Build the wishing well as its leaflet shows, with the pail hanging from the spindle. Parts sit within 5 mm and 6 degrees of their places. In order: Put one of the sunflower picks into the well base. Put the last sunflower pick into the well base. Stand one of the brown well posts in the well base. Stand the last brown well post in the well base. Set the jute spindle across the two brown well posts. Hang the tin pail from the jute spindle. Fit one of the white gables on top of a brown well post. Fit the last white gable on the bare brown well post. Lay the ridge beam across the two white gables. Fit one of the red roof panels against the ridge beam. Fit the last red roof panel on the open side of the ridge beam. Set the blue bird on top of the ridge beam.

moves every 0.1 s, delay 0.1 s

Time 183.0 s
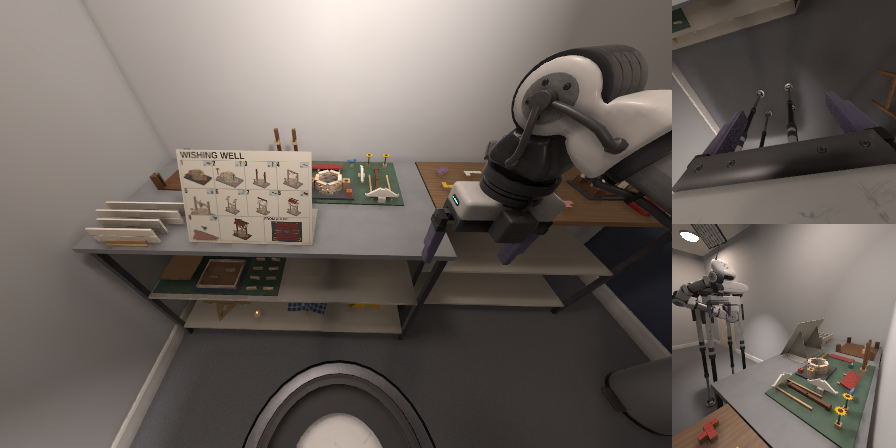C544 R551573305500600501600500497110e581545225

hold
R500497500
R500490500e500491500
R500481500e500482500
R500475500e500476500
R500474500e500476501
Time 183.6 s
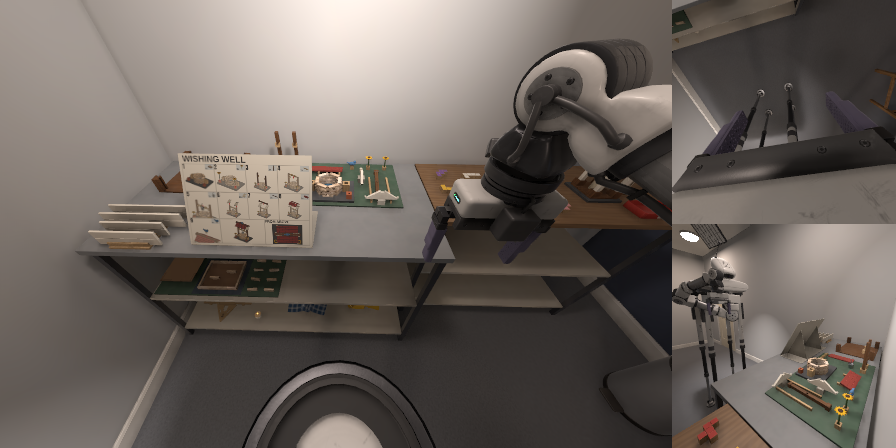C544 R551572305500600501600500497110e580545225

R500475500e500476500
R500481500e500478499
R500490500e501485499
R500497500
hold
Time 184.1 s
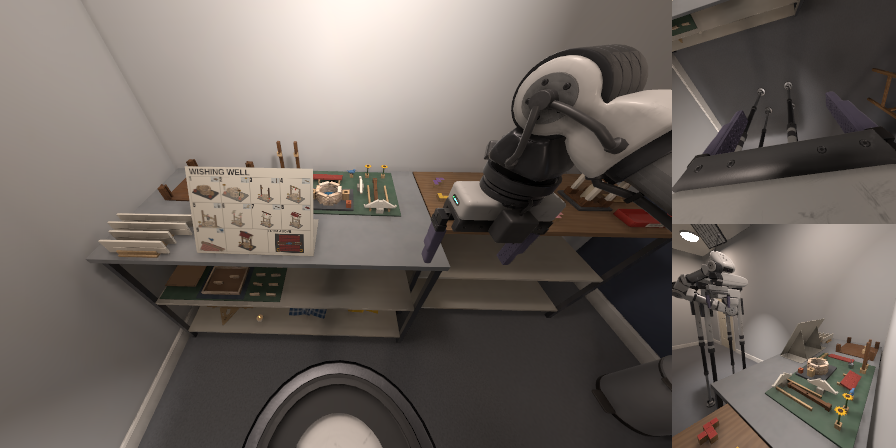C544 R551573305500600501600500497110e581545225

hold
hold
hold
B504500500
B512500500
B524500499
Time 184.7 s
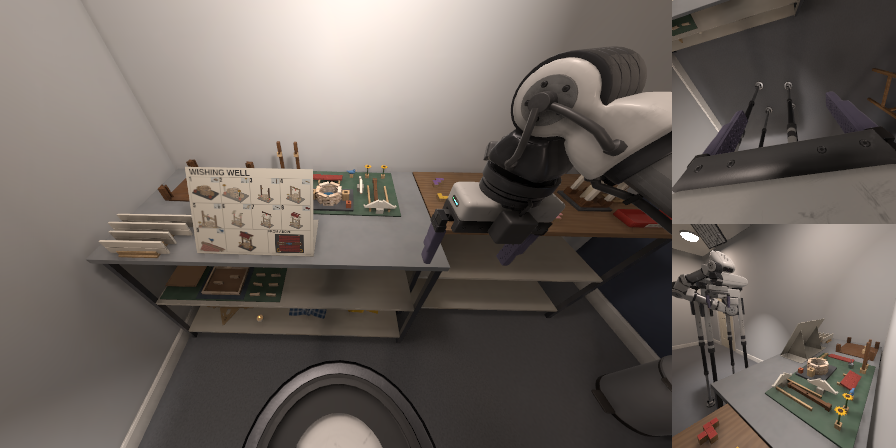C544 R551573305500600501600500497110e581545226

B536499499
B547499499
B555499499
B562500498
B567499498
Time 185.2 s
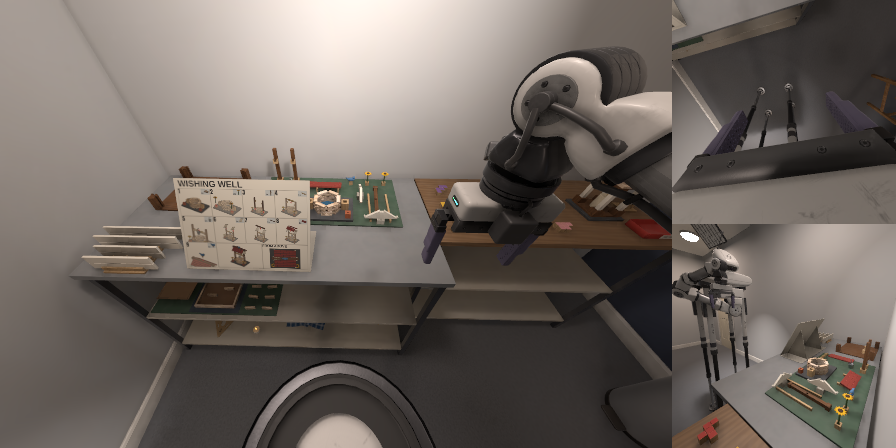C544 R551573305500600501600500497110e581545228

B571499498
B571499498
B570499498
B566499498
B562499498
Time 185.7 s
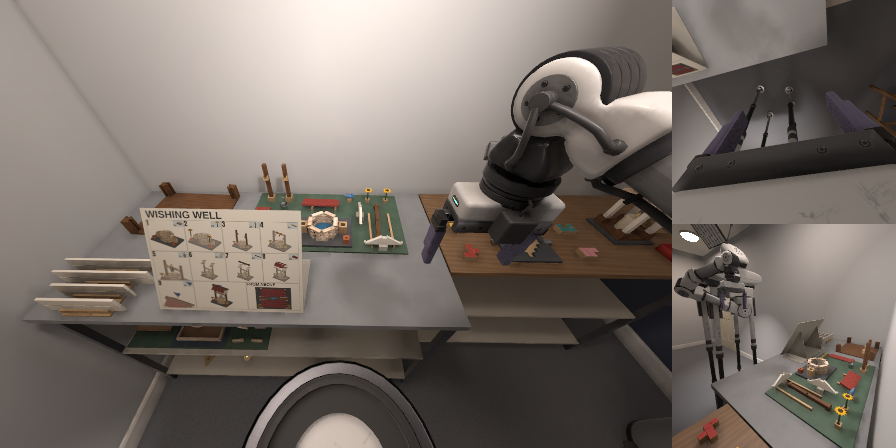C544 R551573305500600500600500497110e581545228

B554500498
B545500498
B535500499
B524499500
B512499500
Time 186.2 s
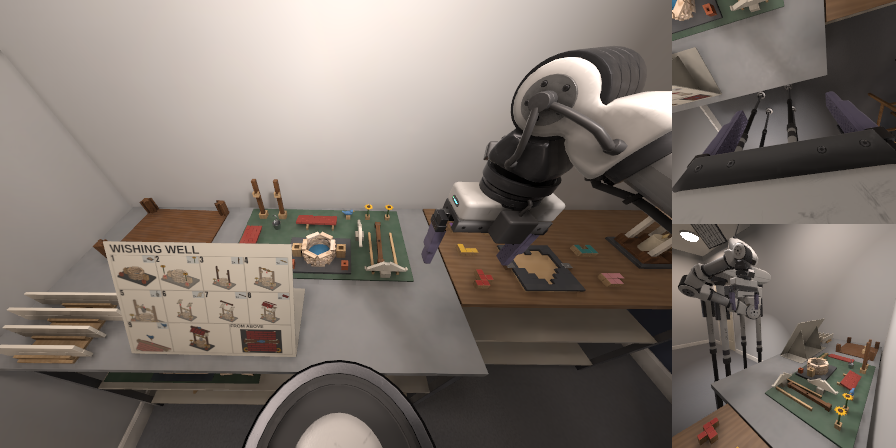C544 R551573305500600500600500497110e581545226

hold
hold
hold
hold
hold
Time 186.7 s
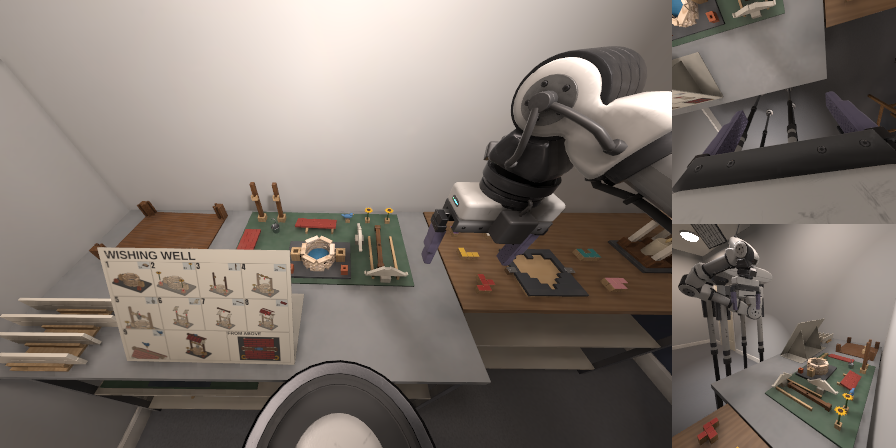C544 R551573305500600501600500497110e581545225

hold
R500506511501500500500
R500514526502500500460
R501523543503500500460e508502532
R501527554504500500460e508503540
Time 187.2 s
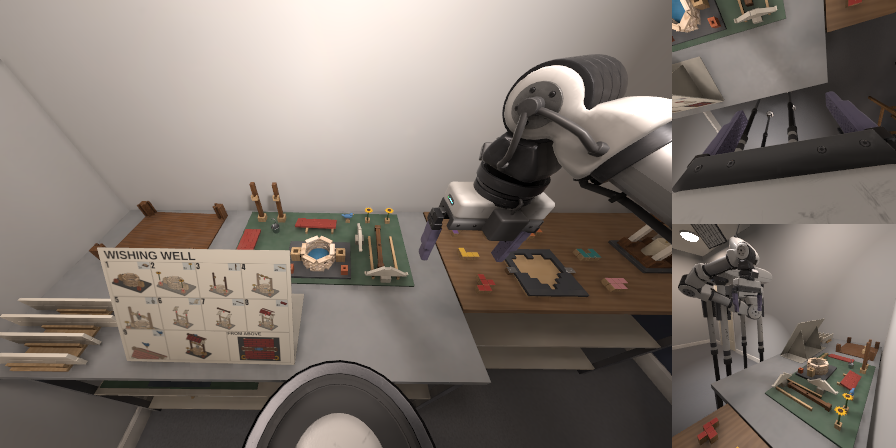C544 R551577312500600502600500497110e583546232

R500529559505500500500e507505545
R500529561506500500460e506509546
R500530562507500499462e504510545
R500530562507500499500
R500530562507500500500
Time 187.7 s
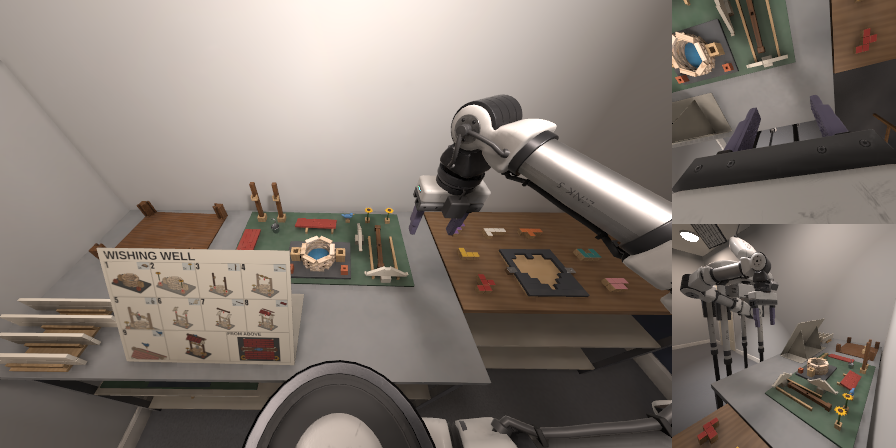C544 R551591342500599510600500497070e585550256

R500531561507500500500
R500532561508500500500
R500532561508500499500
R500532561507500500500
R500533560507500500500
